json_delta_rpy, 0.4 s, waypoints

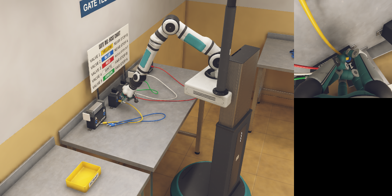R 616 268 907, 50 14 -85, 82 23 52, 24, tips 0 25 106, 10 -2 144, -16 -19 79, 4 -9 125, -9 -3 145. Base. Camera -714 1765 2131, 51 -69 -52, -80 -60 0

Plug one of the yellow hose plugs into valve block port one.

{"arm": {"position": {"x": 14.0, "y": 3.3, "z": 2.9}, "rotation": {"roll": 1.0, "pitch": -2.8, "yaw": 0.0}, "grip": 0.20, "thumb": {"thumb_x": 0.0, "thumb_y": 3.2, "thumb_z": -6.3}, "index": {"index_x": -13.2, "index_y": 0.7, "index_z": -7.8}, "middle": {"middle_x": 3.9, "middle_y": 2.2, "middle_z": 14.2}, "ring": {"ring_x": 8.2, "ring_y": -8.1, "ring_z": -15.5}, "little": {"little_x": 12.6, "little_y": 2.2, "little_z": -7.8}}, "base": {"forward": -0.2, "left": -0.1, "turn_left": 0.0}}
